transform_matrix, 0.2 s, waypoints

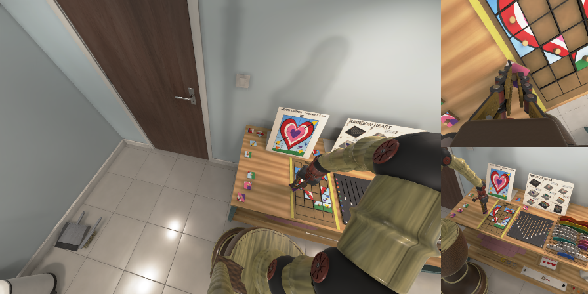R 477 -87 67, -1 1 -100, -37 -93 -1, 9. Base. Camera 43 217 905, 52 20 -83, 36 -93 0
matrix: 0.931 -0.366 -0.009 0.477 -0.366 -0.931 0.014 -0.087 -0.014 -0.010 -1.000 0.067; gripper: 0.009
base: 0.000 0.000 0.000

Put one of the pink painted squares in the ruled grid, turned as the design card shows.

matrix: 0.814 -0.580 -0.003 0.517 -0.580 -0.814 -0.001 -0.138 -0.002 0.002 -1.000 0.066; gripper: 0.000
